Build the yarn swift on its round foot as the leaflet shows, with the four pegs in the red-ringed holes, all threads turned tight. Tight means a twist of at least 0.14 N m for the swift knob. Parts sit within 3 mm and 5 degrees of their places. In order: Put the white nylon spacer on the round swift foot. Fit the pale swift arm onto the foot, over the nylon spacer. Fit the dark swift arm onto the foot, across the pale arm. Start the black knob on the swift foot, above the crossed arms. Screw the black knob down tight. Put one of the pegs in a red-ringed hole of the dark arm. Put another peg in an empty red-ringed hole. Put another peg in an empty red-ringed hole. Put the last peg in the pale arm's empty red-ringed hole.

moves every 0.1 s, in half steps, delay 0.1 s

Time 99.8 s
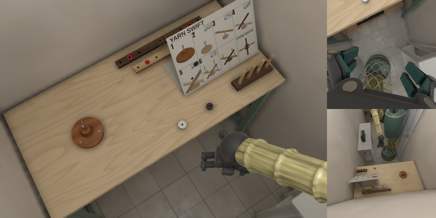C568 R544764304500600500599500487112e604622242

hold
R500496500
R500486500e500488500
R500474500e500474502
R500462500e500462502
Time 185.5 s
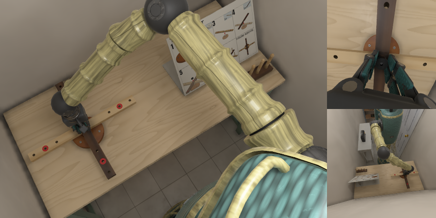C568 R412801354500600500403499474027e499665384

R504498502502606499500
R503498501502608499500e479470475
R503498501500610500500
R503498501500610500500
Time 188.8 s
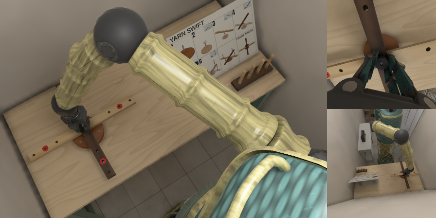C568 R412801354500600500600500498027e475640349

hold
R500498500500500500519
hold
R501500497
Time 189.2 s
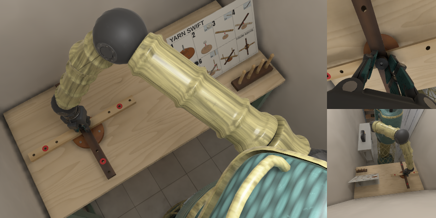C568 R412801354500600500600500497040e475640348

hold
hold
hold
R503478501
R509456503
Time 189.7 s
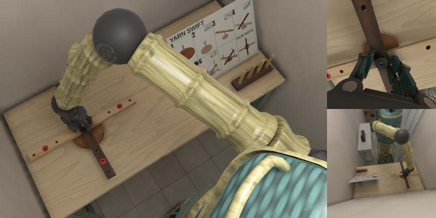C568 R412801354500600500600500496046e475640348

R536450512500502500500
R565458520500504500500e542444518
R588468529500508500500e548446524
R600478533500512500500e547450522
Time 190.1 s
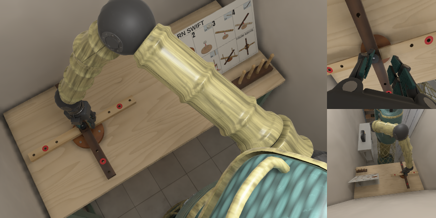C568 R420792356500600500600500495046e481630349

R603486534500516500500
R604488533499518498500
R604490533499520498500
R604490536499520498500
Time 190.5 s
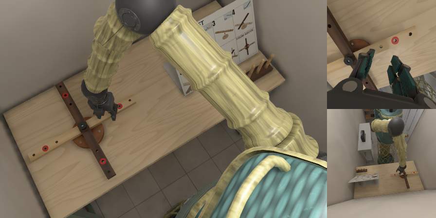C568 R442788364499600500599501484046e490620354

R603490534501520497500
R604490533502522499500e546472523
R604488533500522500500e552474529
R604490533499520498500e551478527
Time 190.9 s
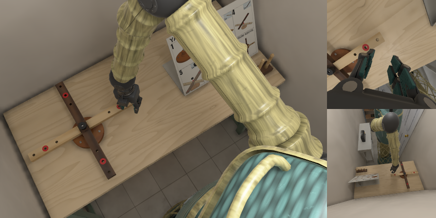C568 R465786371499600500595501468046e500613359

R603490534501520497500e552480526
R601490535502520499500e555480526
R603490534500520500500e556482528
R604490533499522498500e559484529
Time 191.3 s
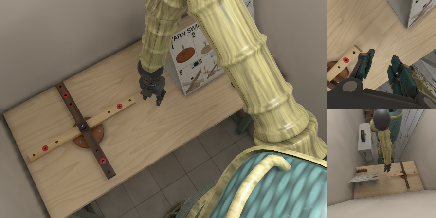C568 R488783379499600500589501454046e513608365

R604488533499522498500e563484528
R603490534501520497500e567486526
R603490534501520497500e571486526
R602488532500520500500
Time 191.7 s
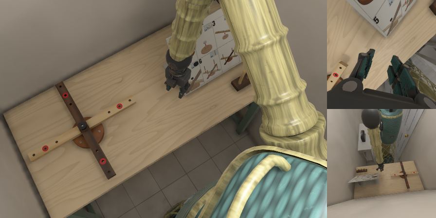C568 R511781386500600500580500440046e528605372

R603488534500522500500
R604490533501522497500
R604490533501520497500
R603490534502520499500
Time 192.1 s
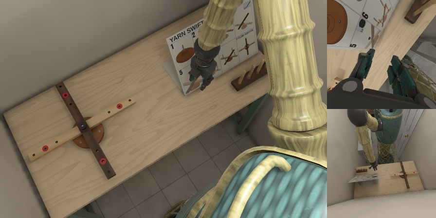C568 R534779394499600500569500428046e547602378

R603488534502520499500
R604490533501520497500
R603492534499516498500
R602496532499512498500
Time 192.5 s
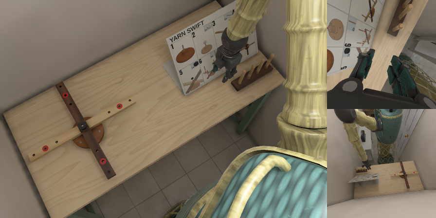C568 R557776401500600500557500418046e567600380

R593506530502508499500e582510509
R579518527502506499500e566520514
R549528516e530526521
R518532505e497526521
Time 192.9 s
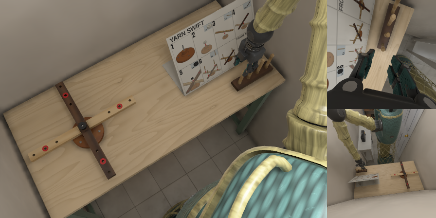C568 R577778408499600500551500414046e587603383

R501520502e485518514
Re491504504
hold
hold
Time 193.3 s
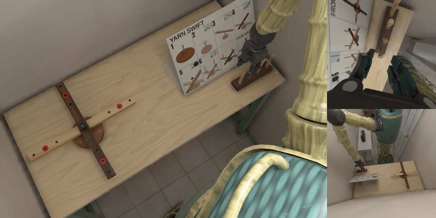C568 R579782409500600500551500414046e587607386

hold
hold
Re501500494
R499496498e505502490
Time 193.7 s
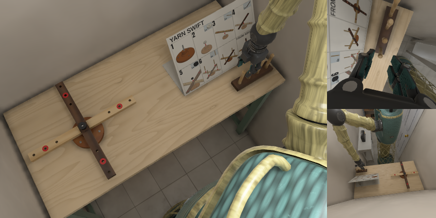C568 R579782409500600500551500414046e587607386

Re509502485
Re510502482
Re510506479
Re513506475
